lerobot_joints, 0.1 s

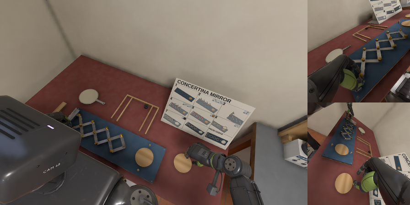R joints 58 106 -65 122 127 -60 -64, 288 -354 162, 0 0 -100, 33 94 0, 10, tips 15 29 125, 15 64 125, 7 43 74, -10 40 66, -21 39 59. L joints 69 122 -117 135 118 -18 -40, 189 328 43, -8 -33 -94, -95 31 -3, 10, tips 16 -29 124, 15 -64 126, 6 -44 68, -10 -41 62, -22 -40 56. Torso joints 453. Base. Camera 79 -220 838, 52 18 -84, 41 -91 6
{"right_j1.pos": 57.8, "right_j2.pos": 105.6, "right_j3.pos": -65.1, "right_j4.pos": 122.3, "right_j5.pos": 127.2, "right_j6.pos": -60.0, "right_j7.pos": -64.2, "right_grip.pos": 10, "right_thumb_x.pos": 15.0, "right_thumb_y.pos": 29.3, "right_thumb_z.pos": 124.5, "right_index_x.pos": 15.3, "right_index_y.pos": 64.5, "right_index_z.pos": 125.5, "right_middle_x.pos": 6.6, "right_middle_y.pos": 43.3, "right_middle_z.pos": 74.3, "right_ring_x.pos": -9.9, "right_ring_y.pos": 39.9, "right_ring_z.pos": 65.7, "right_little_x.pos": -21.4, "right_little_y.pos": 39.3, "right_little_z.pos": 59.5, "left_j1.pos": 69.4, "left_j2.pos": 122.1, "left_j3.pos": -116.9, "left_j4.pos": 135.0, "left_j5.pos": 117.6, "left_j6.pos": -18.3, "left_j7.pos": -39.7, "left_grip.pos": 10, "left_thumb_x.pos": 15.5, "left_thumb_y.pos": -28.9, "left_thumb_z.pos": 124.4, "left_index_x.pos": 15.1, "left_index_y.pos": -63.6, "left_index_z.pos": 125.7, "left_middle_x.pos": 6.5, "left_middle_y.pos": -43.5, "left_middle_z.pos": 68.5, "left_ring_x.pos": -10.0, "left_ring_y.pos": -41.0, "left_ring_z.pos": 62.0, "left_little_x.pos": -21.7, "left_little_y.pos": -39.8, "left_little_z.pos": 56.3, "t1.pos": 453.4, "forward.pos": 0.0, "left.pos": 0.0, "turn_left.pos": 0.0}

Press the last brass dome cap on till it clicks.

{"right_j1.pos": 57.8, "right_j2.pos": 105.6, "right_j3.pos": -65.1, "right_j4.pos": 122.3, "right_j5.pos": 127.2, "right_j6.pos": -60.0, "right_j7.pos": -64.2, "right_grip.pos": 10, "right_thumb_x.pos": 15.0, "right_thumb_y.pos": 28.8, "right_thumb_z.pos": 124.3, "right_index_x.pos": 15.2, "right_index_y.pos": 64.9, "right_index_z.pos": 125.3, "right_middle_x.pos": 6.5, "right_middle_y.pos": 43.9, "right_middle_z.pos": 73.5, "right_ring_x.pos": -9.9, "right_ring_y.pos": 39.9, "right_ring_z.pos": 65.8, "right_little_x.pos": -20.8, "right_little_y.pos": 38.6, "right_little_z.pos": 58.9, "left_j1.pos": 69.3, "left_j2.pos": 122.1, "left_j3.pos": -116.9, "left_j4.pos": 135.0, "left_j5.pos": 117.5, "left_j6.pos": -18.2, "left_j7.pos": -39.7, "left_grip.pos": 10, "left_thumb_x.pos": 15.6, "left_thumb_y.pos": -28.9, "left_thumb_z.pos": 124.4, "left_index_x.pos": 14.6, "left_index_y.pos": -63.6, "left_index_z.pos": 125.8, "left_middle_x.pos": 6.5, "left_middle_y.pos": -43.5, "left_middle_z.pos": 70.4, "left_ring_x.pos": -10.1, "left_ring_y.pos": -40.6, "left_ring_z.pos": 63.9, "left_little_x.pos": -21.1, "left_little_y.pos": -39.5, "left_little_z.pos": 57.6, "t1.pos": 453.4, "forward.pos": -0.1, "left.pos": -0.1, "turn_left.pos": 0.0}
